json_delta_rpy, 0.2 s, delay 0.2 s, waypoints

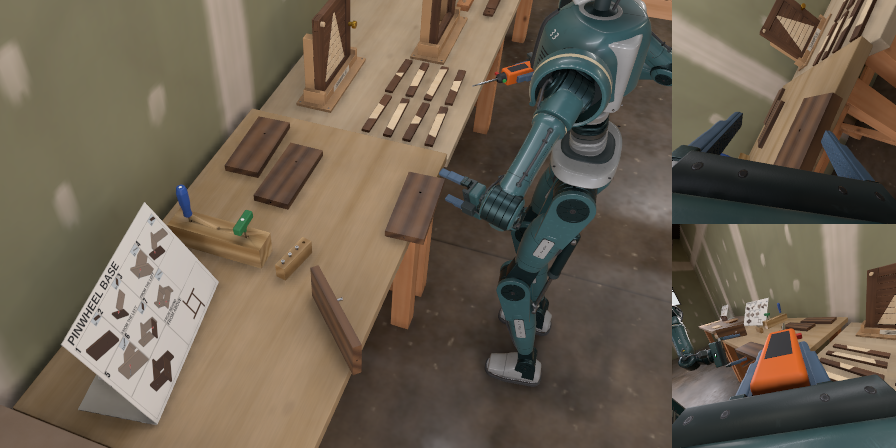R 221 -231 997, 70 71 0, 71 -70 0, 42. L 308 200 877, 93 -36 -7, -17 -24 -96, 110. Base. Camera 30 1702 2240, 27 -65 -71, -93 -36 -2

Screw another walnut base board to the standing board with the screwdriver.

{"right": {"position": {"x": 0.6, "y": 0.2, "z": 0.6}, "rotation": {"roll": 0.1, "pitch": 0.7, "yaw": 0.1}, "grip": 0.29}, "left": {"position": {"x": -11.7, "y": -6.6, "z": -16.5}, "rotation": {"roll": 11.0, "pitch": -7.7, "yaw": -10.0}}}
